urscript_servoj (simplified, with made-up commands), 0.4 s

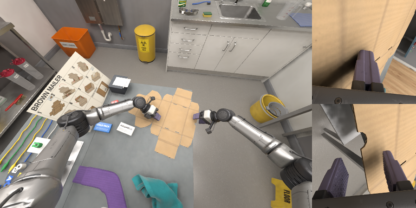R joints 59 45 -87 81 108 -46 -157, 549 -208 6, 7 61 -79, 8 79 61, 56. L joints 51 33 -78 83 109 -52 15, 497 56 16, -16 -75 -64, -13 -62 77, 0. Torso joints 412. Base. Camera 225 14 694, 48 10 -87, 21 -98 0
right: servoj([1.0252, 0.7868, -1.5145, 1.4097, 1.8805, -0.7985, -2.7333])
right: rq_move(103)
left: servoj([0.8925, 0.5675, -1.3560, 1.4422, 1.8959, -0.9110, 0.2700])
left: rq_move(255)
set_torso([0.412])
set_base([0.000, 0.000, 0.0000])

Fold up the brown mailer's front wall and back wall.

right: servoj([1.0312, 0.7692, -1.5276, 1.4339, 1.8393, -0.7673, -2.6578])
left: servoj([0.8893, 0.5647, -1.3639, 1.4394, 1.8891, -0.9121, 0.2704])
left: rq_move(252)
set_base([0.000, 0.000, 0.0001])
